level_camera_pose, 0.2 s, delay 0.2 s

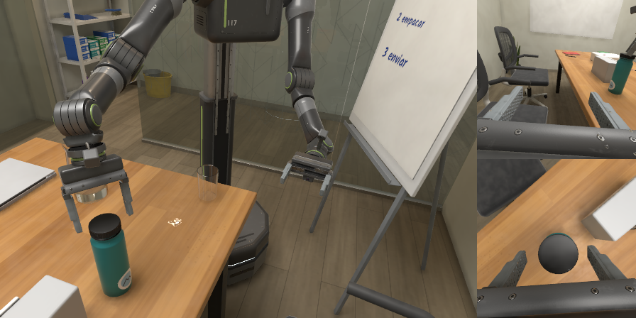R -251 452 497, 18 95 -25, -81 0 -58, 91. L 203 484 696, -42 7 -90, -91 0 42, 98. Camera 665, 3 51 86, 100 -6 0
R437613374518595475419500442091 L551621424458507410409500542098

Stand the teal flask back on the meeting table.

R434597379518595475419500442110
